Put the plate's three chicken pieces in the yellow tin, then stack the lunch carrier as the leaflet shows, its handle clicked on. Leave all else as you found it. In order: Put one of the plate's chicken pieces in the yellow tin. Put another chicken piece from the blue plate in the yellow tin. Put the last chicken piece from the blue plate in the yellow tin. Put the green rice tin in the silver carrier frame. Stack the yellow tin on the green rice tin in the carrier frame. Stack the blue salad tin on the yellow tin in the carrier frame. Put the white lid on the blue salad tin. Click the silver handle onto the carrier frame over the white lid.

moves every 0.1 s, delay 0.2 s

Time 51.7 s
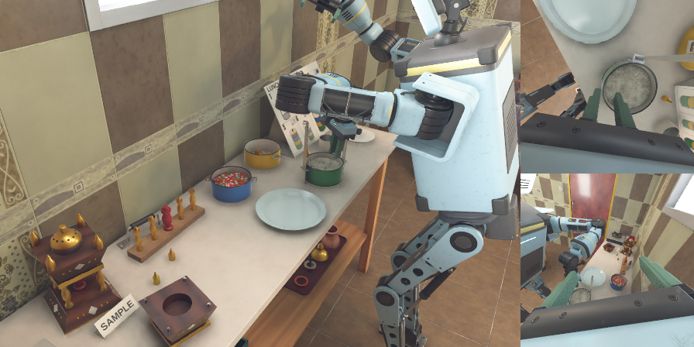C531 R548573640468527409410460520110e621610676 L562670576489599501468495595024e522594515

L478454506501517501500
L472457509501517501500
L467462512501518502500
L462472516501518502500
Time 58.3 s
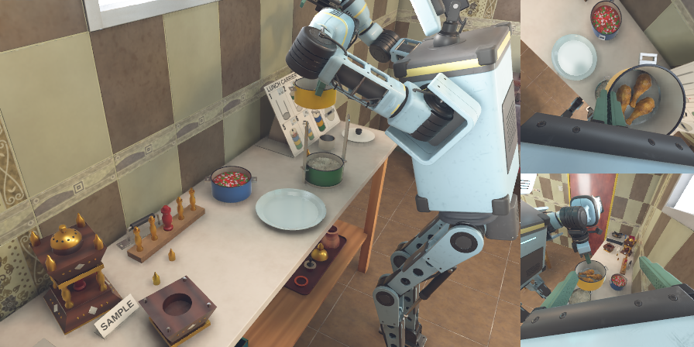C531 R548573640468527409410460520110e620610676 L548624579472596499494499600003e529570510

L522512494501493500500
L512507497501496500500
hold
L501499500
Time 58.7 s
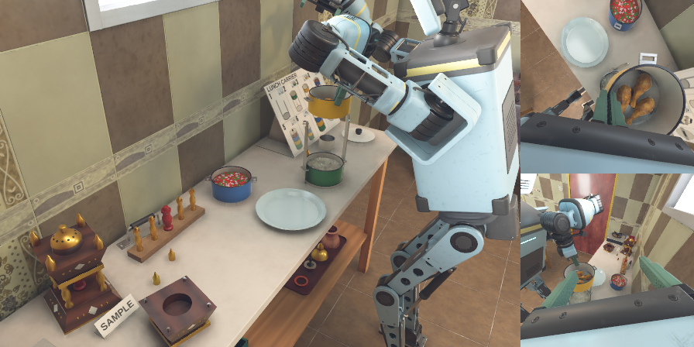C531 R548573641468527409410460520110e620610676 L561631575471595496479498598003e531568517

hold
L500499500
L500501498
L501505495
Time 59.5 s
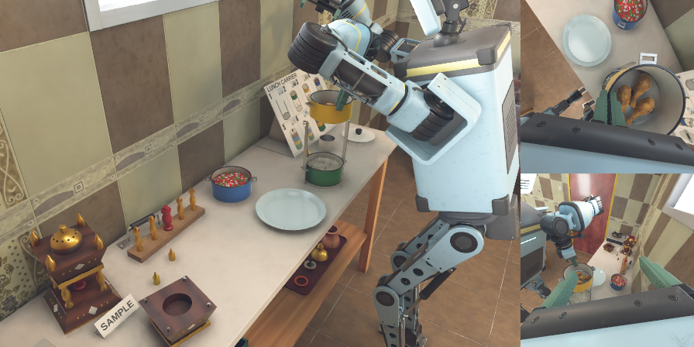C531 R548573640468527409410460520110e620610676 L561636573471596495479499598003e530570516

L501520500
L500515500
L500508500
hold
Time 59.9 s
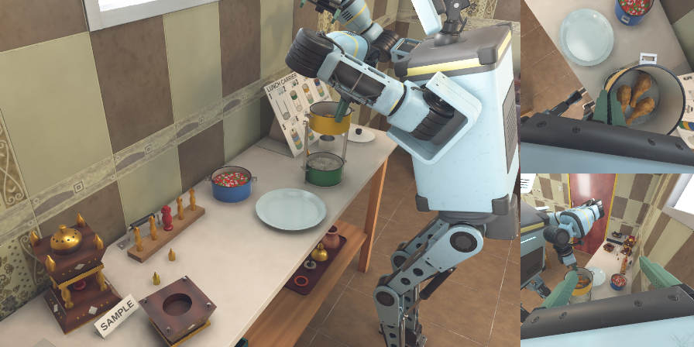C531 R548573641468527409410460520110e621610676 L561644573471596495479499598003e529573518

hold
hold
hold
L499504501
L499510501
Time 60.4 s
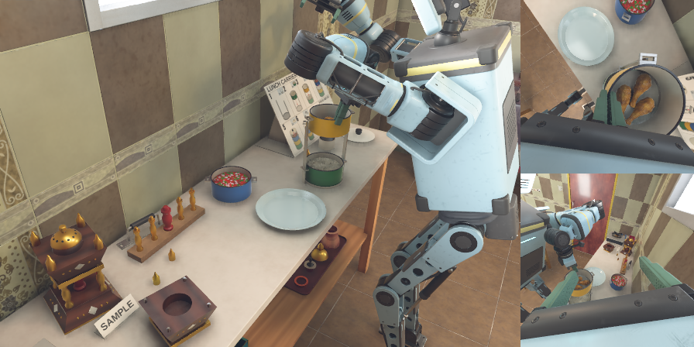C531 R548573641468527409410460520110e621610676 L561645573471596495479499598003e529574519

L499514500
L500516500
L500518500
L500520500
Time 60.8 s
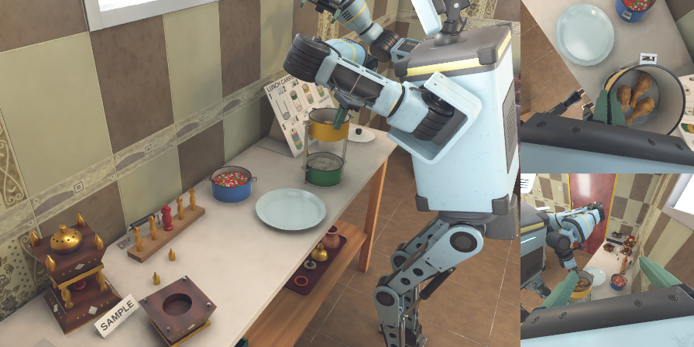C531 R548573641468527409410460520110e621610676 L561651573471596495479499598003e527577520

L501528498
L501535498
L501537498e499520513
L501536498
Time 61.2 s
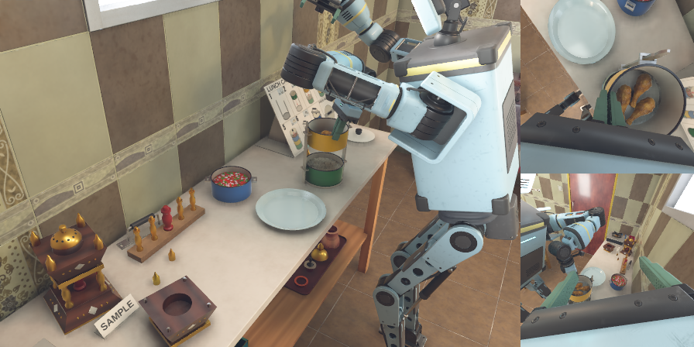C531 R548573641468527409410460520110e621610676 L561661573471595495479498598003e526582523

L501527498
L501518498
L501513498
L501510498
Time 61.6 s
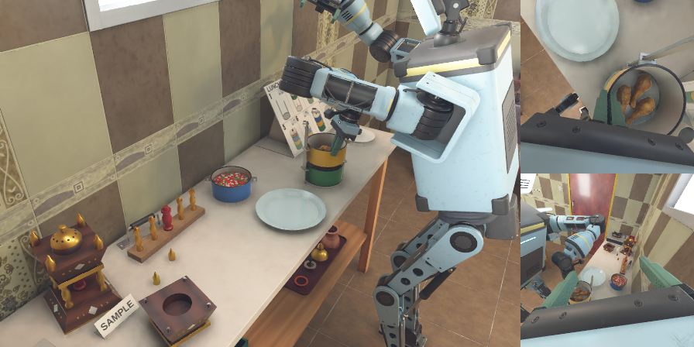C531 R548573641468527409410460520110e621610676 L561676573471596495479498598003e525592528

L501505498499500501500
L501502498
hold
hold
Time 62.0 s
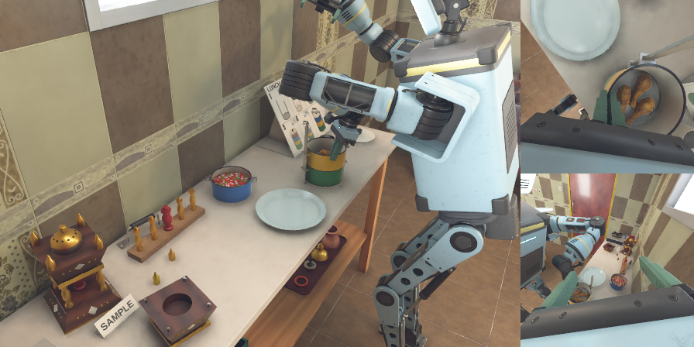C531 R548573641468527409410460520110e621610676 L561679573470595495479498598003e525594529

L500500498499500499521
hold
hold
hold
L500499500
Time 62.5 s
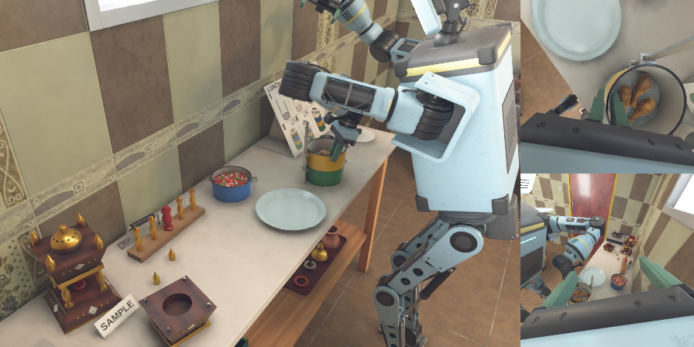C531 R548573640468527409410460520110e621610676 L561679573471595494479499598024e525594528

L500493501
L499485500
L494476496500502500500e499481485
L487469493500504500500e498476475
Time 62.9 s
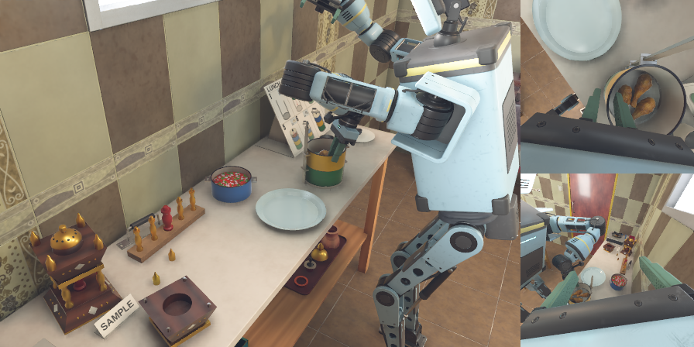C531 R548573641468527409410460520110e621610676 L561677573471595494479499598024e525594528

L475469488500506500500e496480461
L464474484500509500500e495484448
L458477483500510500500
L456481483500510500500
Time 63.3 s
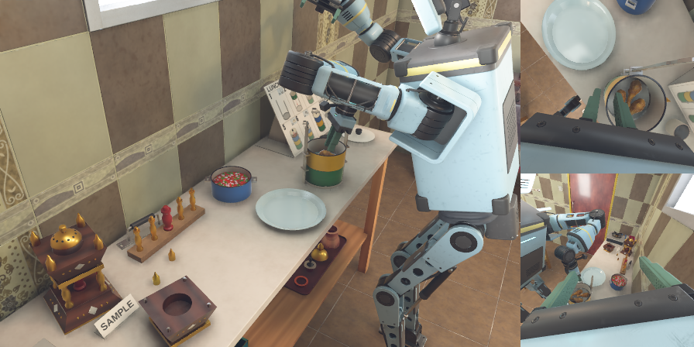C531 R548573641468527409410460520110e621610676 L555665570470595496484499599024e524585517

L454485484500510500500
L452489486500510500500
L450494487500510501500
L450498488500510501500e505507469
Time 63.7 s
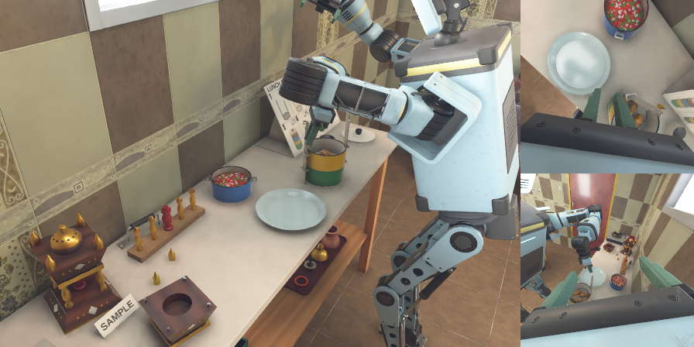C531 R548573640468527409410460520110e621610676 L533656562471596502502498600024e525584488

L450502490500510501500
L450505491500511501500
L451510492500511501500
L451513493500510502500
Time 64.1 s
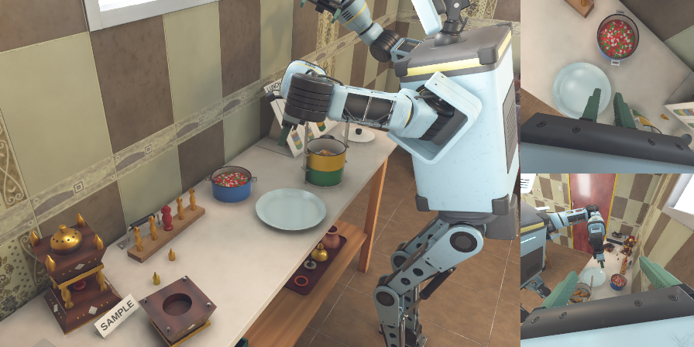C531 R548573640468527409410460520110e621610676 L511656556471595507517498599024e526588476

L452517495500510502500e498510500
L453519496500510502500e497510503
L455522497500510502500e496511506
L458525498500510502500e495514509
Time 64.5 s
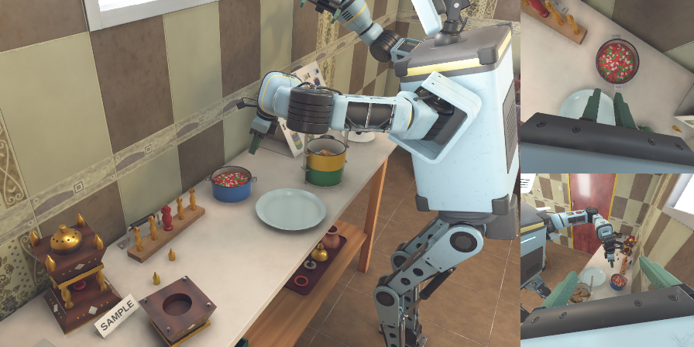C531 R548573640468527409410460520110e621610676 L489662553471595511532499595024e526593475

L462527499500510502500e494514513
L468527500500509502500
L478521501501506502500
L487514501501504501500
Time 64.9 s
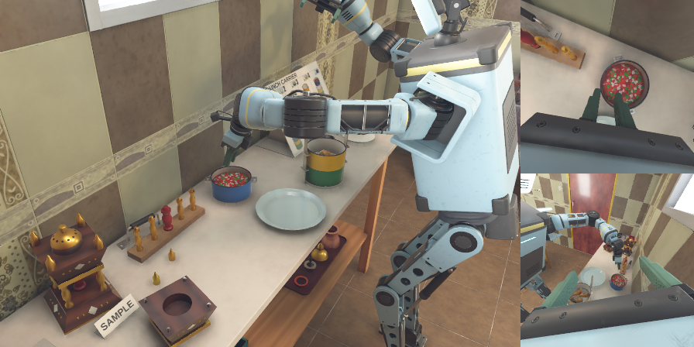C531 R548573640468527409410460520110e621610676 L472672552471594515544500590024e524598479

L495507501
hold
hold
hold
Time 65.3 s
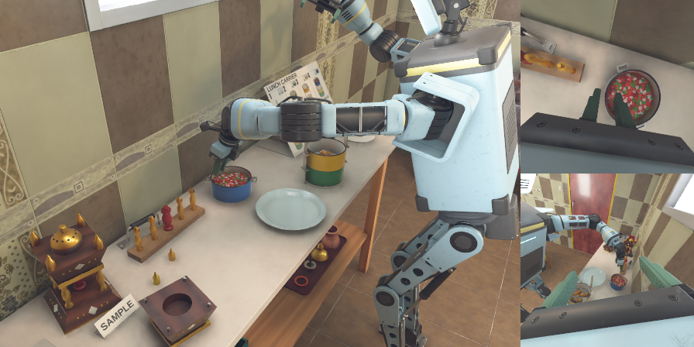C531 R548573640468527409410460520110e621610676 L466679552470594518550499586024e523602482

hold
L500505500
L500510501500501500500
L500519502500502500500
